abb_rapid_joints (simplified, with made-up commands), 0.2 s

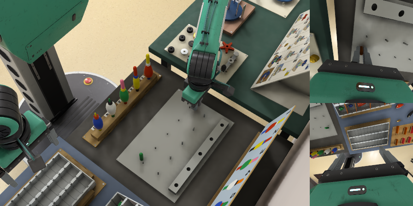R joints 114 69 -89 119 -71 105 -127, 452 -343 1063, 0 0 -100, 0 -100 0, 110. L joints 82 35 -96 101 81 -81 66, 572 140 783, 0 0 -100, 0 -100 0, 11. Torso joints 543. Base. Camera 858 -423 1797, -33 41 -85, 79 61 -2
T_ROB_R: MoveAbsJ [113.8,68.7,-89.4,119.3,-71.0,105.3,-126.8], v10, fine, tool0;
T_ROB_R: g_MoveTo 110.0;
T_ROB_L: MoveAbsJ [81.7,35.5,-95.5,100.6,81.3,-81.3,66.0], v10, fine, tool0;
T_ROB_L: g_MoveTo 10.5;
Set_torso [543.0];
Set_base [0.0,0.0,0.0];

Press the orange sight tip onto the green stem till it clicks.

T_ROB_L: MoveAbsJ [82.5,35.7,-94.9,101.3,82.0,-82.2,66.4], v60, fine, tool0;
T_ROB_L: g_MoveTo 0.0;
Set_base [-0.1,0.0,0.0];
